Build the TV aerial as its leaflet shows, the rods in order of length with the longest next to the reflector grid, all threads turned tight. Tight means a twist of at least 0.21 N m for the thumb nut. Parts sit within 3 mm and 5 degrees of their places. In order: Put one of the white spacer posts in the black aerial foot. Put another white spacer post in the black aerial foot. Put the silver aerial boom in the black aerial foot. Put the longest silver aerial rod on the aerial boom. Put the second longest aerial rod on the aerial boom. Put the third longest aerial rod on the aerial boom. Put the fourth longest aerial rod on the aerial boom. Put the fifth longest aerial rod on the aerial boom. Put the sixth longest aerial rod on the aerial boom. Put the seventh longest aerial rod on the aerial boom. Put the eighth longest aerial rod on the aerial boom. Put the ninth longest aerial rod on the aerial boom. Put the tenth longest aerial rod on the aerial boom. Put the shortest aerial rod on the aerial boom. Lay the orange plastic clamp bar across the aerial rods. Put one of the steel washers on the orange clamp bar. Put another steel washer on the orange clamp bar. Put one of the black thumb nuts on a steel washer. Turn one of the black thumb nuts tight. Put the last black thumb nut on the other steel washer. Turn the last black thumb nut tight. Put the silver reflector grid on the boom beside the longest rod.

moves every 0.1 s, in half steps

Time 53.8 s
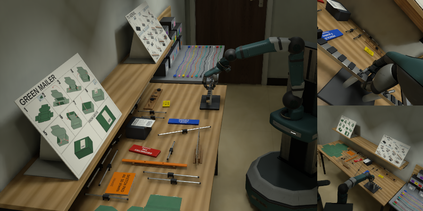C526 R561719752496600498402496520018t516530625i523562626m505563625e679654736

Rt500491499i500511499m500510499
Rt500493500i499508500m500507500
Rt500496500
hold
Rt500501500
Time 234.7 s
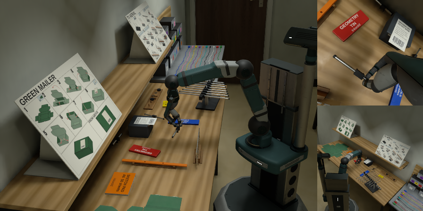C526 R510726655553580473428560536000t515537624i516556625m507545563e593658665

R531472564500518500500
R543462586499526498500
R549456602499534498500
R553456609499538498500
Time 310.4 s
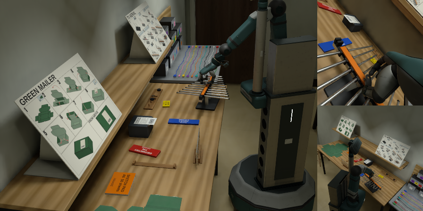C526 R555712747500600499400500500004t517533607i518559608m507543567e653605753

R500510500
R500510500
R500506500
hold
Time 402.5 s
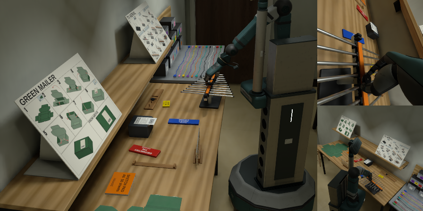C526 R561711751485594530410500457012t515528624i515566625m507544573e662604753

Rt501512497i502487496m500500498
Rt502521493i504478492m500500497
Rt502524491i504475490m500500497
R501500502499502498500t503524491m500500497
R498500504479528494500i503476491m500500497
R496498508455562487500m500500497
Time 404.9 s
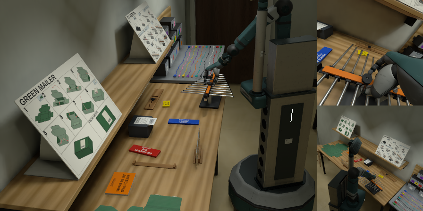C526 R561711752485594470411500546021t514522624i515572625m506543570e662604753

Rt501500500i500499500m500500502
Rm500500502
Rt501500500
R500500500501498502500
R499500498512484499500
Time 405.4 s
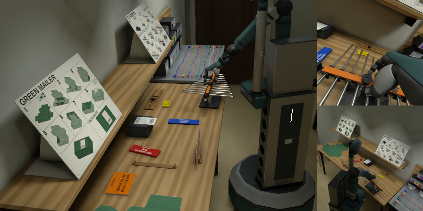C526 R561711752485594470411500546020t515522624i515572625m506543574e662604753

R499498496528466498500
R498498494537452497500
R500498493541448497500
R499500491542446498500
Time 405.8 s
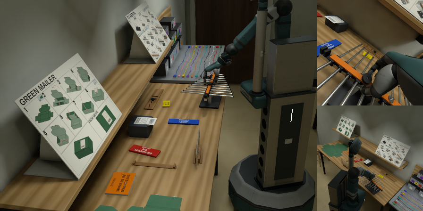C526 R562711752492599490402494517020t515522624i515572625m506543574e662604753

R499500491542446498500
R499500491540446499500
R500500493540448499500
R502500492535454498500
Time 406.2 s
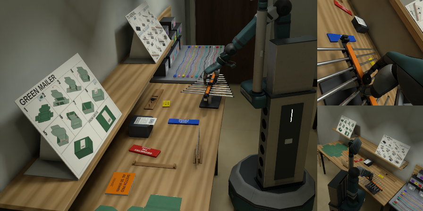C526 R561711751491598517403495477020t515522624i515572625m506543574e661604753

R501500494528464498500
R499500496517478501500
hold
hold
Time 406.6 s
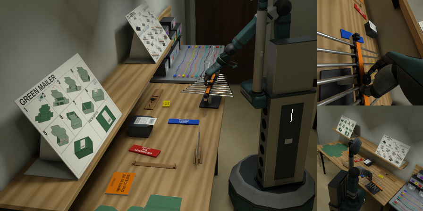C526 R561711751488595528408500460020t515522624i515572625m506543574e661604753

R502500499500500500500
hold
Rt500503500i500497500
Rt500504500i500495500
Rt500504500i500495500
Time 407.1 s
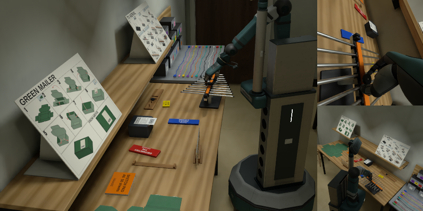C526 R561711751488595528408500460016t515525624i515568625m506543574e661604753

Rt500504500i500495500
Rt500503500i500495500
Rt500503500i499500500
Rt500501500i500496499
Rt501511497i502486496m500500498
Rt502520493i504477492m500500497
Rt502524491i504474490m500500497
R501500502499502498500m500500497
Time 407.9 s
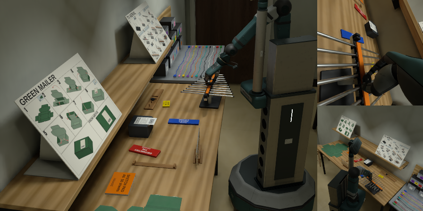C526 R561711751488595528408500460010t514529624i515565625m506543571e661604753

R498498504482526495500t503524492m500500497
R497498509459556489500i505475490m500500497
R498498511446576491500m500500497
R500500514445580496500
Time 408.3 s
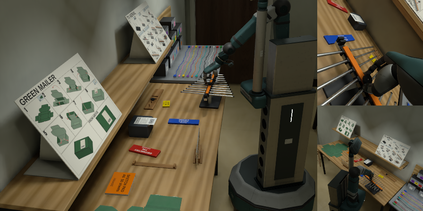C526 R561711751499600502400499499009t509529623i521563625m506543567e660604753

R503500512444580506500t510524492m500500497
R506502513446578512500
R505502511461554509500t513524492i498476490m500500497
R504500509482524505500
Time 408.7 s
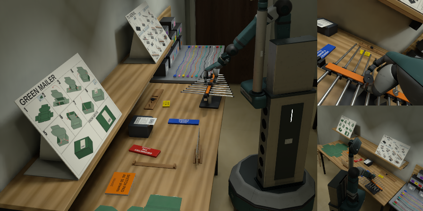C526 R561711751488595473409500542007t509531623i522563625m506543564e662604753

hold
Rt514523492m500501499
Rt512520493i499476490
Rt505508498i499491497
Rt499500500i500501500m500499501
Rt499497500i500503500
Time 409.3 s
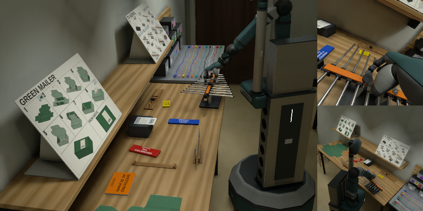C526 R561711751487595472409500542010t510530623i521565626m506544563e662604753

Rt500496500i501504500
Rt503493500i499506500m500500504
Rt504494501i496506500m500500506
Ri496502500m500500506
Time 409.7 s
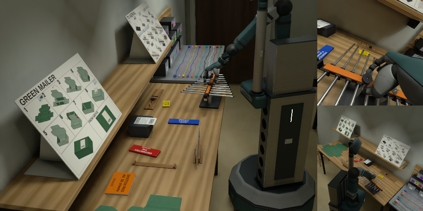C526 R561711752487595473410500543019t512524624i520571626m506543567e662604753

R500500500500500500500t502499501i496500500m500500506
Rt502500500
Rm500501503
hold
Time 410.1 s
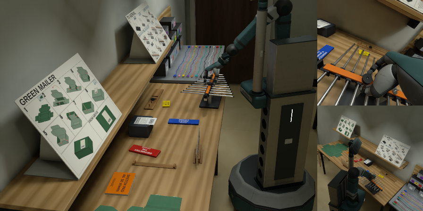C526 R561711752487595473410500543020t515522624i516571626m506543573e662604753

hold
R498472501t500498500i499502499
R488448503
R451450513503498501500
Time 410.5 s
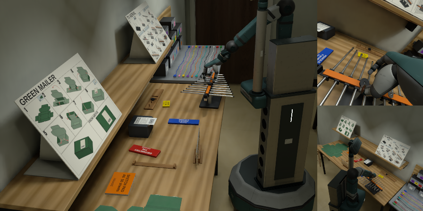C526 R560705752487595473410500543022t515521624i515573625m506544574e665604753

R410474524507496500500i500501500
R381498531510494501500
R375512533511492502500
R378524533511492502500
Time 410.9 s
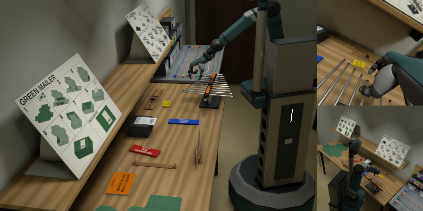C526 R536704758488597479408497538023t515521624i515574625m506544574e647606755

R376534535511490502500
R378542533513490501500
R381546531513490501500
R383550530511490502500
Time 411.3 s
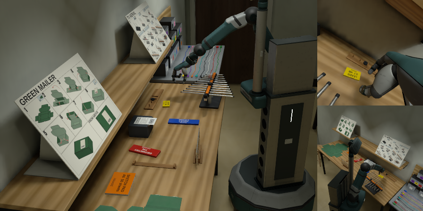C526 R512713765490599486405495531023t515521624i515574625m506544574e622614758

R385556529513488501500
R385560529512488499500
R386560528513488498500
R391558527512486497500
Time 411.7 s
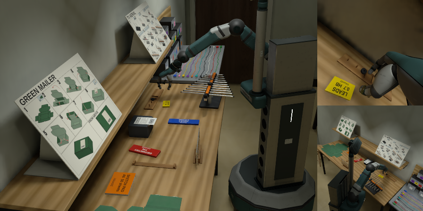C526 R488725771493600494403495522023t515521624i515574625m506544574e600630761

R399554525511486495500
R412548520509488492500
R429542516507490493500
R456538510505494497500
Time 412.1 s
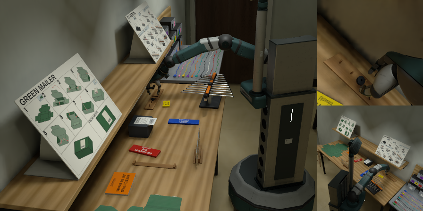C526 R472734775500600500401500514023t515521624i515574625m506544574e585652763

R480536506502498499500
R496522501
hold
hold
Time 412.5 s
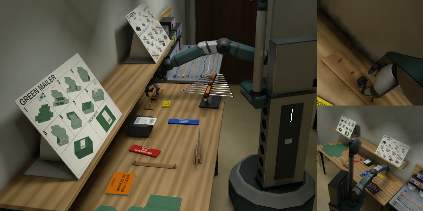C526 R470738775500600500401500514023t515521624i515574625m506544574e583658764

hold
R501512502
R501524502
R500528500
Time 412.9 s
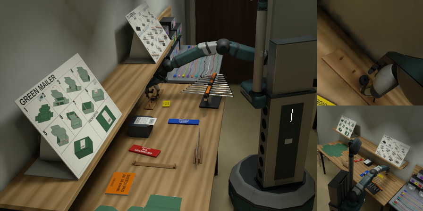C526 R470741775500600500401500514023t515521624i515574625m506544574e582659764

R500522500
R500514500
hold
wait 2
Rt500505500i500496500
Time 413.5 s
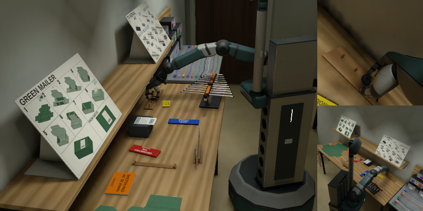C526 R470744775500600500401500514023t515521624i515573625m506544574e582661764

hold
hold
Rt500504500i500496500
hold
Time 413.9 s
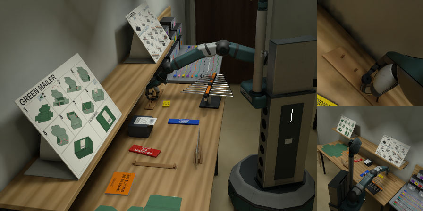C526 R470744775500600500401500514016t515526624i515570625m506544574e582661764

Rt500503500i500496500
Rt500503500i500496500
R502500499t500504500i500496500
Rt500499500i500499500
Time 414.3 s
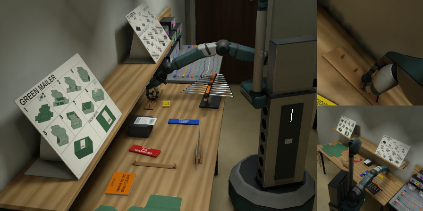C526 R470744775500600500401500514012t515528624i515567626m506544574e582661764

Rt500503499i500496499
Rt501507498i501492498m500500497
Rt501510497i501490497
R501486502m500500497
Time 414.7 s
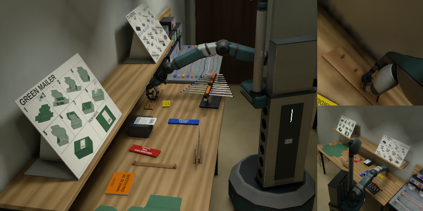C526 R470744775500600500401500514011t515529624i515565625m507544571e582661764

R503458501t501510498m500500497
R520436508501502504500m500500497
R552426520501504509500m500500497
R579424536500508507500m500500497
